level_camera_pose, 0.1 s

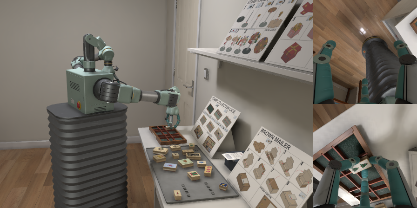R 121 644 1876, -1 100 0, 70 0 -71, 27, tips 0 -22 146, 18 10 147, -19 11 146. L -336 394 2016, 0 100 0, 100 0 -8, 142, tips 0 82 147, 71 -41 147, -71 -41 147. Base. Camera 1507, 0 25 97, 100 -2 0
R530661719499600500570500429027t500500500i500500500m500500500 L416598754500600500600500492142t500500500i500500500m500500500 B500500500

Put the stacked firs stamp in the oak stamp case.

R530662719499600500570500429012t500505498i498499499m504496498
